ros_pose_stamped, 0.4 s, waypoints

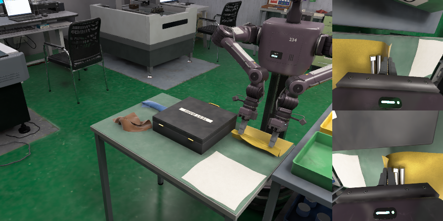R 554 -34 50, 37 -5 -93, -92 14 -38, 2. L 575 119 51, 38 -6 -92, 91 -14 38, 2. Base. Camera 1713 298 797, -73 -49 -48, -56 83 1
right_pose: {position: {x: 0.5536, y: -0.0343, z: 0.0504}, orientation: {x: -0.641, y: 0.743, z: -0.144, w: 0.127}}
right_gripper: {position: 0.0018}
left_pose: {position: {x: 0.5754, y: 0.1190, z: 0.0507}, orientation: {x: 0.744, y: 0.640, z: 0.126, w: 0.149}}
left_gripper: {position: 0.0019}
base: {forward: 0.0000, left: 0.0000, turn_left: 0.000}

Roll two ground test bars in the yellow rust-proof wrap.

right_pose: {position: {x: 0.5377, y: -0.0323, z: 0.0526}, orientation: {x: -0.631, y: 0.729, z: -0.201, w: 0.173}}
right_gripper: {position: 0.0000}
left_pose: {position: {x: 0.5599, y: 0.1216, z: 0.0528}, orientation: {x: 0.731, y: 0.628, z: 0.173, w: 0.201}}
left_gripper: {position: 0.0046}
base: {forward: 0.0001, left: -0.0001, turn_left: 0.000}
